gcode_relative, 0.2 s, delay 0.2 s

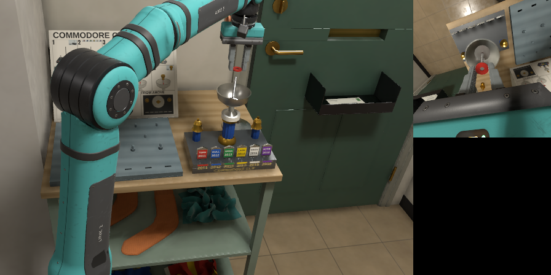R 618 -316 1080, 0 0 -100, -18 98 0, 27. Camera -502 -244 1590, 82 0 -57, 5 -100 8

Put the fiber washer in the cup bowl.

G91 G1 X0.6 Y0.0 Z-9.9 A0.0 B0.0 C0.0 S0.0
